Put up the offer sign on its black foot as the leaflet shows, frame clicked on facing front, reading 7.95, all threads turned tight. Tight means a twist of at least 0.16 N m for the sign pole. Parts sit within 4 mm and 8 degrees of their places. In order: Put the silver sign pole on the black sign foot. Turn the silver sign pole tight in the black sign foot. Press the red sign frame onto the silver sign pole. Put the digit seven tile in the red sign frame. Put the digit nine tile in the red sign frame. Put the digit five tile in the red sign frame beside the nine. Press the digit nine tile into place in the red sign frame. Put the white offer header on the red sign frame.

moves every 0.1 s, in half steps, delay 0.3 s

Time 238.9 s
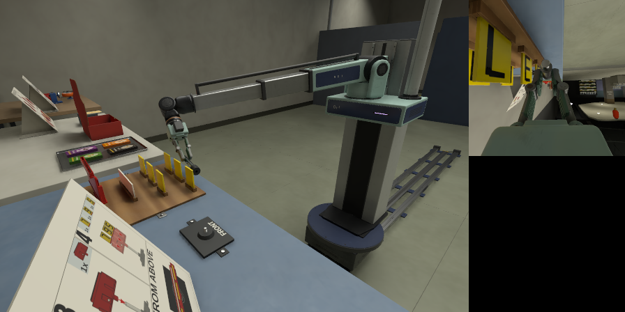C522 R452585458538570439585501553017e454542499

R537464404526436539500
R535464404523436542500
R535466404520436544500
R535464404515436546500
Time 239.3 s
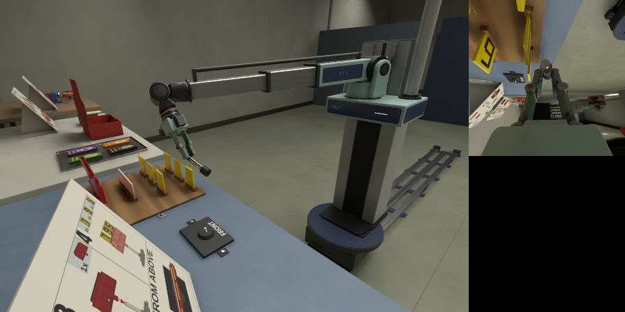C522 R457578444540587470560501580017e458528471

R535464404511436547500
R533466403505436547500
R533468403502436549500
R533474403496436549500
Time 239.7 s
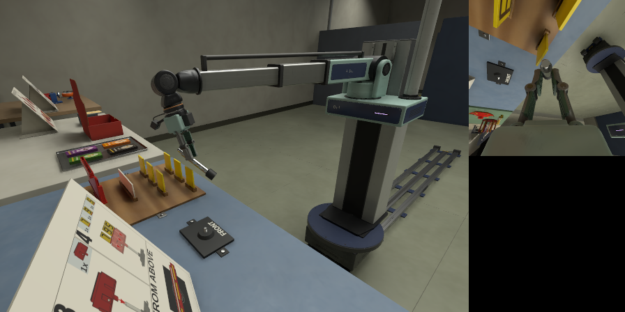C522 R463572428524597493527500596017e471517444

R533480403492436548500
R533486403488436547500
R533492403484436545500
R533498403481436544500
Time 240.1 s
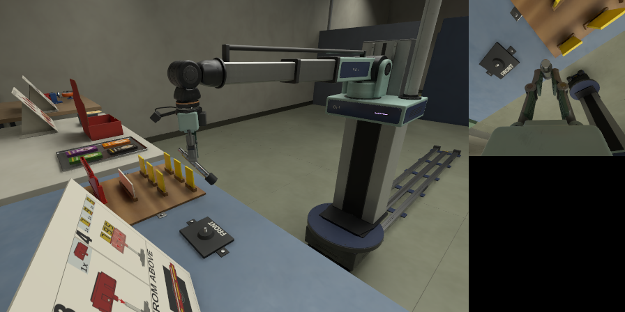C522 R468567412498600500491500600017e489511427

R533504403475436543500
R533510403471436541500
R532516405468436538500
R532518413468440532500
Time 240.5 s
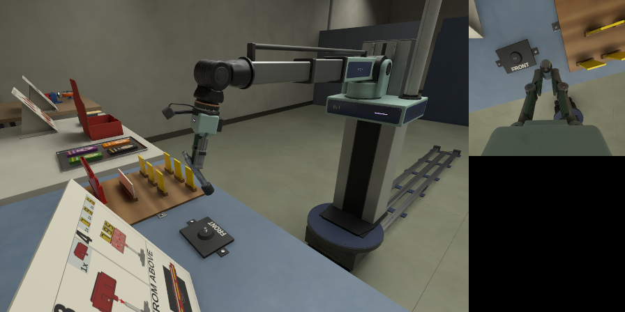C522 R473565396474596487456500590017e507512420

R528518425469448526500
R519514451476464516500
hold
hold
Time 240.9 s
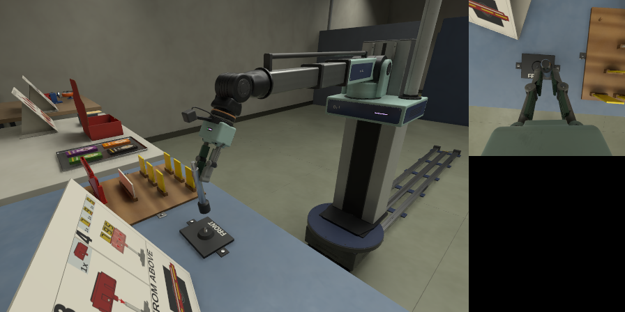C522 R478567381463584461426500568017e517520420

hold
hold
hold
R500510500
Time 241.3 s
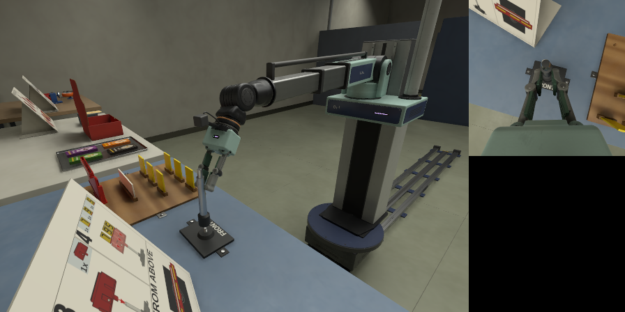C522 R480569374465577447417500555017e519525422

R502518501
R502524501
R502522501
R500520500
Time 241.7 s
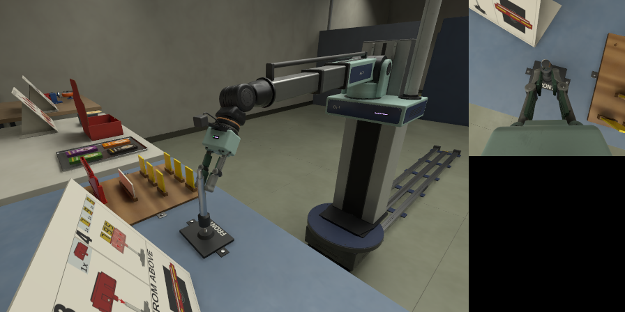C522 R480569374465577447417500555017e519525422

R500518500
hold
hold
hold
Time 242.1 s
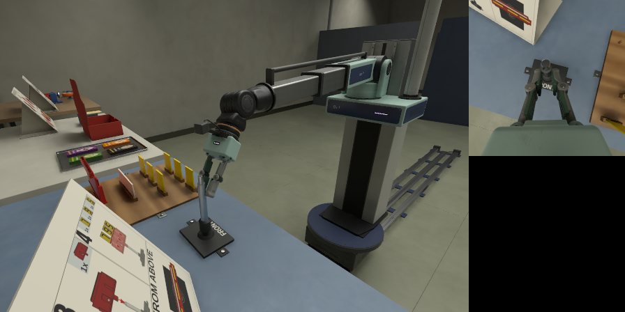C522 R481574374465577447417500555017e519528422

R500504500502500501517
hold
hold
hold
R500500500
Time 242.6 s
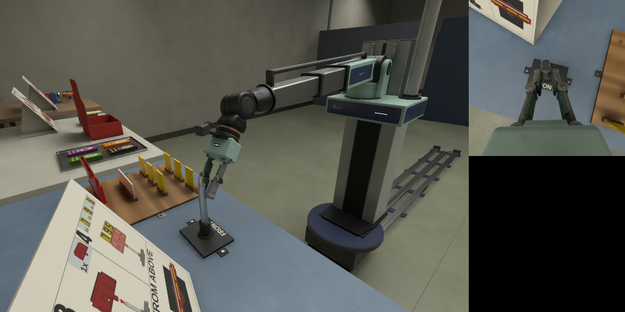C522 R481574375465577447417500555017e519529422

hold
R498500499502486499500
R494500500508464494500
R489500501514440494500
R488500499519420493500
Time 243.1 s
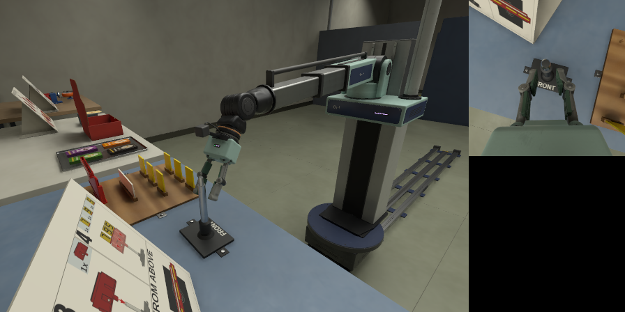C522 R481575374464577447417499555034e519530422

R488498497523406494500
R489496495526396497500
R490498493529390500500
R490498491530384505500
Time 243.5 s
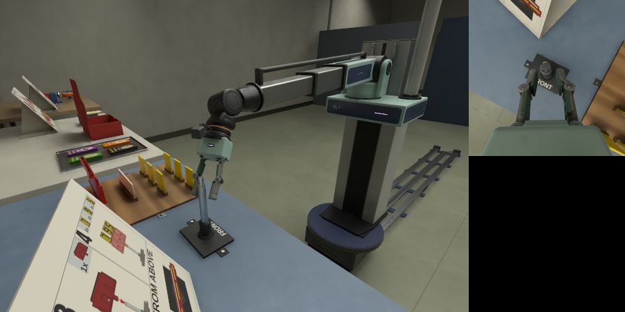C522 R480575375481582445405499531034e509528422

R492498491528380510500
R495498490527376514500
R498498491525376520500
R498498491522376525500
